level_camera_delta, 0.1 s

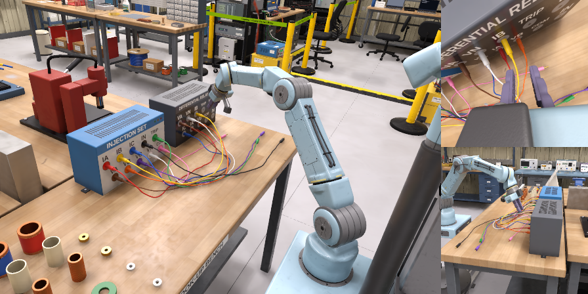R -8 549 1310, -35 86 36, 71 0 70, 24. Camera 1596, 3 50 87, 100 -6 0

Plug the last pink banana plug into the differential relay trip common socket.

R513500501500526500500
